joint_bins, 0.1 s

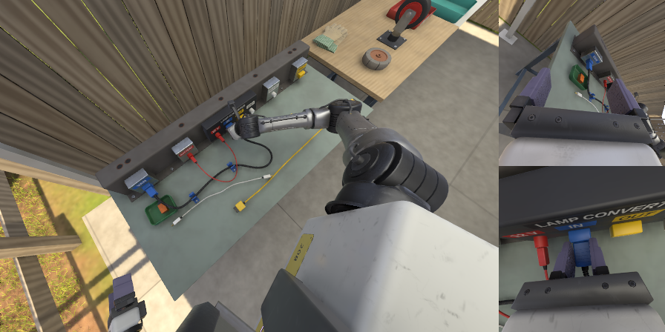R joints 14 56 -37 114 16 -66 -116, 488 -375 68, 62 -18 -76, -26 -97 1, 26. L joints -17 6 18 131 -123 53 5, 413 275 161, 88 -41 -24, -14 -70 70, 94. Torso joints 453. Base. Head -57 69. Camera 191 -47 717, 20 -31 -93, -84 -54 0

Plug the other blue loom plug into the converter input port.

129 127 128 127 128 127 128 1 128 128 128 128 128 128 128 255 128 128 128 128 128 128
